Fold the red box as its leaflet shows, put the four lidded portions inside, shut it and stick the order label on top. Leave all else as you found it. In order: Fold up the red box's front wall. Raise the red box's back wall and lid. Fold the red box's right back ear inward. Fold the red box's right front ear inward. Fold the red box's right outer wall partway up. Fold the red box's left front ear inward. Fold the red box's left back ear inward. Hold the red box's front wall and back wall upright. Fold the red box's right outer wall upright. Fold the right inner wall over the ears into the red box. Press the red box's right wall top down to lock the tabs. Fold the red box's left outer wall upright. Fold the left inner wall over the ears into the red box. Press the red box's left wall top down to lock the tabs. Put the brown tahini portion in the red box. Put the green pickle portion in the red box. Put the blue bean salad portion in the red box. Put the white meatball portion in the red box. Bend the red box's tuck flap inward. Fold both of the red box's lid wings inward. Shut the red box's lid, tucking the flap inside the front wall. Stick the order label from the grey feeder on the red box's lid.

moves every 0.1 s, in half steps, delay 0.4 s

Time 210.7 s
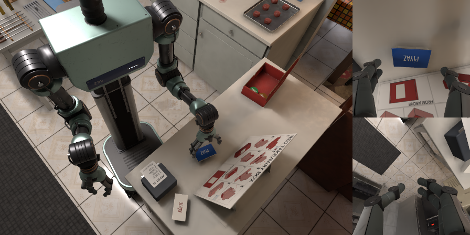C561 R432754301505595469600496504025t500478646i512521647m488521647e398741379 L539780358509598481591500542124t500571645i512430647m488430647e493742435

L499540502
L499540502
L499534502
L499522502
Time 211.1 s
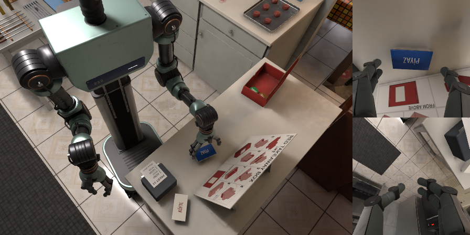C561 R432754301505595469600496504025t500478646i512521647m488521647e398741379 L539784358509598481591500542124t500571645i512430647m488430647e493742435

hold
hold
Lt500494500i500504500m500504500
Lt500487500i500512500m500512500
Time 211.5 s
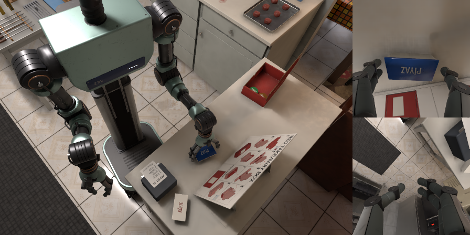C561 R432754301505595469600496504025t500478646i512521647m488521647e398741379 L539793358509598482591500542124t500571645i512430647m488430647e492742436

Lt500488500i500512500m500512500
Lt500491500i500511500m500511500
Lt500495500i500510500m500510500
Lt500496500i500505500m500505500
